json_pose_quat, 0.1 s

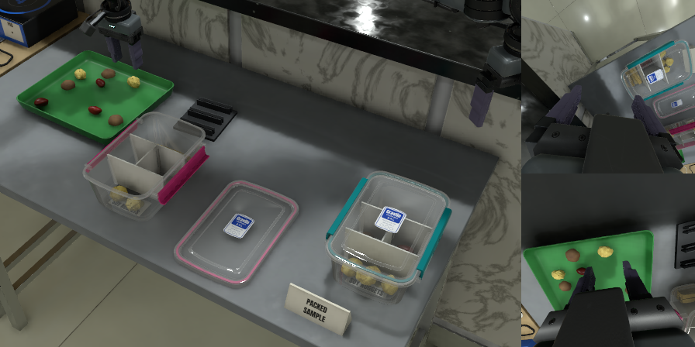R -241 -79 894, -3 4 -100, 76 65 1, 52. L 445 458 1100, 0 0 -100, 0 -100 0, 94. Base. Camera 1132 -232 1778, -68 25 -69, 34 94 1
{"right": {"position": [-0.241, -0.079, 0.894], "rotation": [0.023, -0.416, -0.909, -0.013], "gripper": 0.052}, "left": {"position": [0.445, 0.458, 1.100], "rotation": [0.000, -1.000, 0.000, 0.000], "gripper": 0.094}, "base": [0.000, 0.000, 0.000]}

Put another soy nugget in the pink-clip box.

{"right": {"position": [-0.253, -0.076, 0.877], "rotation": [0.026, -0.414, -0.910, -0.012]}, "left": {"position": [0.446, 0.458, 1.100]}}
